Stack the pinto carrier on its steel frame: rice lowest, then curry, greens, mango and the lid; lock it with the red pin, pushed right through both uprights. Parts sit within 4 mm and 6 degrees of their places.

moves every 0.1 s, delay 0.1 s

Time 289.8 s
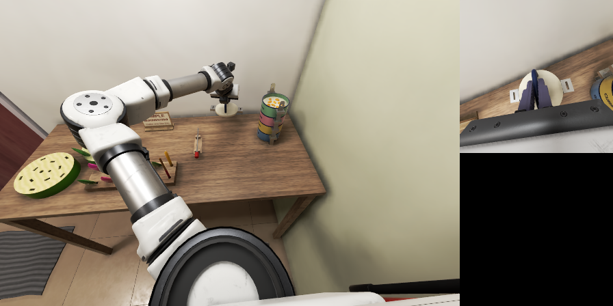C549 R498606426511577563599500483009e438550314

R510477491500520501500
R510477491499520500500
R510477490499519500500
R510477490500519500500
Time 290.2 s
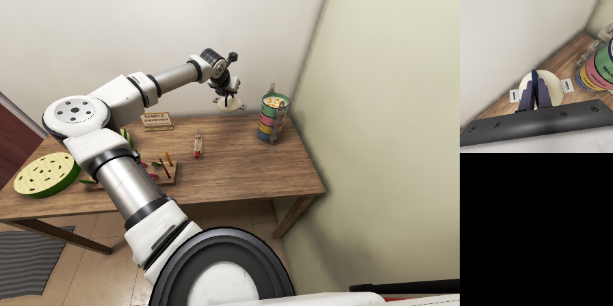C549 R502596422528577557590500456009e435552312

R511476490500520500500
R511477490500520500500
R514477490500520500500
R515477490500519500500
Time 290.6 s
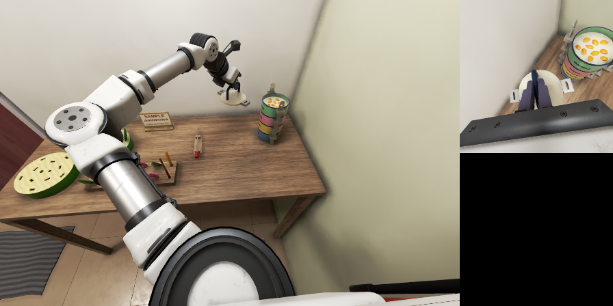C549 R507586417543577547573500432009e435555313

R517479490500519500500
R519480489501519499500
R522482489500520499500
R523485489500520500500
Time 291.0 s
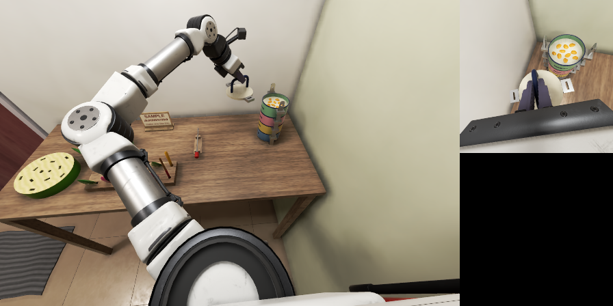C549 R514577413555576533551500414009e439556318

R526488489500519500500
R526491488500519499500
R524493489500517499500
R520495491500514500500
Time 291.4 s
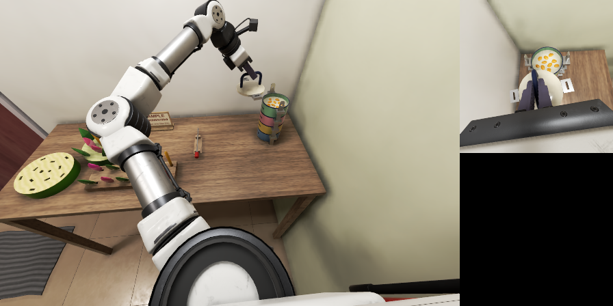C549 R525573408563576516525500403009e447557325

R515496494500510500500
R509498496500507500500
R504499498
hold
